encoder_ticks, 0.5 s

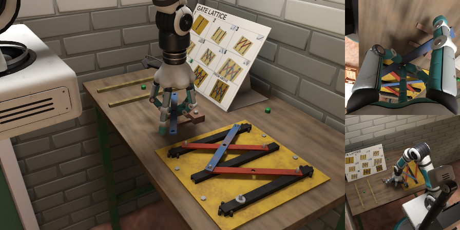R joints -11 37 124 1 18 46, 466 78 71, 1 1 -100, 81 -59 0, 16, tips 0 -17 133, 94 -30 144, 7 14 132, -8 14 132, -89 -29 145. Torso joints 770. Base. Camera 40 -538 512, 48 71 -52, 83 -56 0
1928,2471,3463,2059,2251,2568,16,0,-17,133,94,-30,144,7,14,132,-8,14,132,-89,-29,145,770,0,0,2048

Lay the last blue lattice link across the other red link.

2121,2486,3428,2044,2272,2534,1,0,-3,122,94,-30,144,10,1,126,-10,3,126,-89,-29,145,770,0,0,2048
